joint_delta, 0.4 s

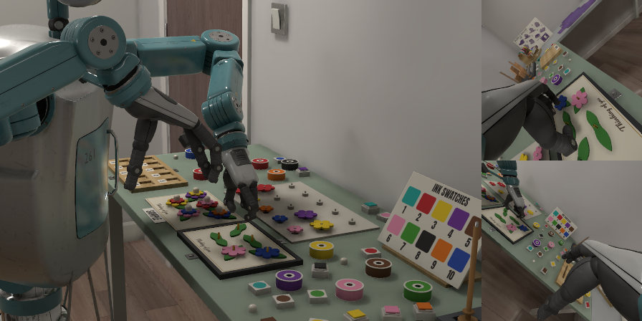R joints 110 98 -70 136 -76 75 -168, 361 -324 263, 0 0 -100, 86 50 0, 96, tips 15 -12 123, 21 106 124, 4 106 125. L joints 104 42 -112 127 53 -43 46, 419 63 63, 0 0 -100, -57 82 0, 31, tips 16 -16 108, 16 -79 108, 6 -44 74. Torso joints 242. Base. Camera 562 -1302 564, -10 96 -27, 99 10 0

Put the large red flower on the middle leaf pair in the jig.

R498500498501497498500500 L548700439531565551374501t500499500i500501500m500500500 T501
